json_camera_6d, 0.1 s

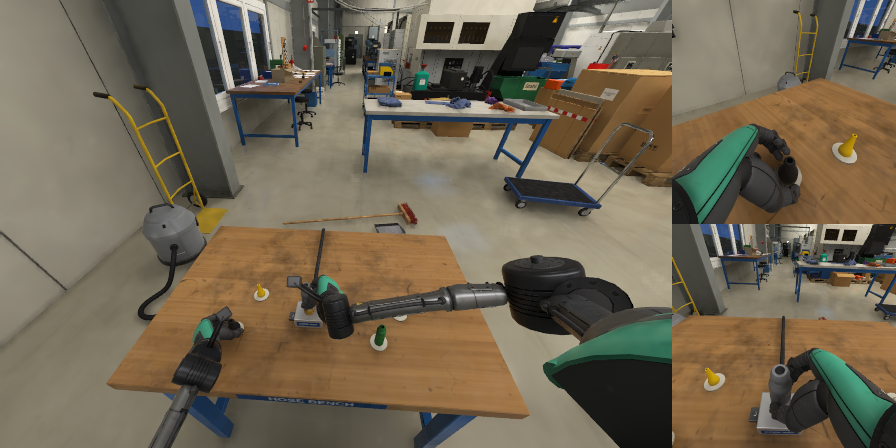R -76 205 640, -53 53 66, 34 -58 74, 24, tips 17 26 124, 25 65 126, 6 66 124, -10 43 56, -22 41 51. L -292 286 650, 27 27 92, 90 28 -34, 43, tips 15 -18 124, 24 -76 125, 7 -76 125, -10 -40 66, -22 -39 60. Camera 1416, 1 -79 -61
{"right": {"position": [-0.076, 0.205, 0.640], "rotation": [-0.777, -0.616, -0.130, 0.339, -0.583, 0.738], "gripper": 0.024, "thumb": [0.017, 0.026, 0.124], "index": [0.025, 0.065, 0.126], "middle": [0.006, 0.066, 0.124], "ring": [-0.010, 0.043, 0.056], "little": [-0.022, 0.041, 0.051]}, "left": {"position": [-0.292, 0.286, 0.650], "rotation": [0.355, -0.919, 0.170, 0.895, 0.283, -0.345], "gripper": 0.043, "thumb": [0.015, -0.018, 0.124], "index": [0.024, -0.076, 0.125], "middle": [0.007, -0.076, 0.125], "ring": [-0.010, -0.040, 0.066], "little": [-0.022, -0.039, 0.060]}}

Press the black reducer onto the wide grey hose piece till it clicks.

{"right": {"position": [-0.076, 0.218, 0.650], "rotation": [-0.780, -0.614, -0.120, 0.339, -0.577, 0.743], "gripper": 0.010, "thumb": [0.019, 0.059, 0.111], "index": [0.021, 0.048, 0.119], "middle": [0.006, 0.051, 0.118], "ring": [-0.010, 0.042, 0.056], "little": [-0.021, 0.041, 0.051]}, "left": {"position": [-0.293, 0.287, 0.652], "rotation": [0.355, -0.919, 0.172, 0.895, 0.281, -0.346], "gripper": 0.043, "thumb": [0.015, -0.018, 0.124], "index": [0.024, -0.075, 0.125], "middle": [0.006, -0.075, 0.125], "ring": [-0.010, -0.041, 0.066], "little": [-0.021, -0.039, 0.060]}}
